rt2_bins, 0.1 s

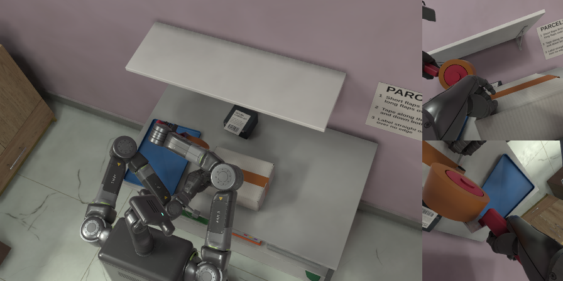R 581 151 267, 94 9 -34, -35 34 -87, 0, tips 28 64 109, 22 47 81, 11 31 75, -8 26 73, -18 27 72. L 448 -45 119, 61 -37 -70, -77 -6 -64, 2, tips 16 -46 122, 21 -76 125, 4 -50 125, -13 -59 122, -28 -61 110. Base. Camera -232 -532 1856, 42 28 -86, 37 -92 -11

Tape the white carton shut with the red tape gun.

0 128 129 124 128 128 128 255 128 128 128 128 128 128 128 128 128 128 128 128 128 128 128 128 128 128 128 128 128 255 128 128 128 128 128 128 128 128 128 128 128 128 128 128 128 128 128 128
